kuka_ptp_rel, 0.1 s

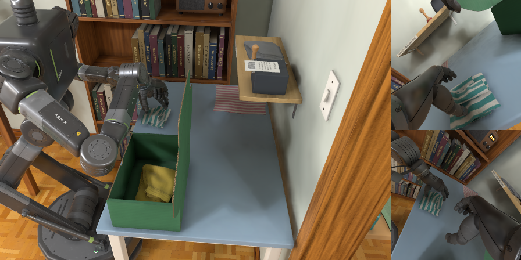R joints 59 29 -64 121 58 -70 15, 366 33 954, 3 8 -100, 40 91 9, 65, tips 15 7 124, 21 87 125, 4 87 126, -13 87 121, -27 89 109. L joints -22 28 -13 131 -4 -44 27, 355 200 805, 38 -5 -92, -91 14 -38, 85, tips 15 3 124, 21 -97 126, 4 -97 126, -13 -98 122, -28 -98 106. Torso joints 310. Base. Camera 526 -984 1623, 1 78 -62, 100 0 1

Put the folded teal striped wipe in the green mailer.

R: GRIP(65.5)
L: PTP_REL {A1 0.14, A2 0.25, A3 0.01, A4 0.14, A5 0.42, A6 -0.54, A7 0.00}
L: GRIP(85.1)
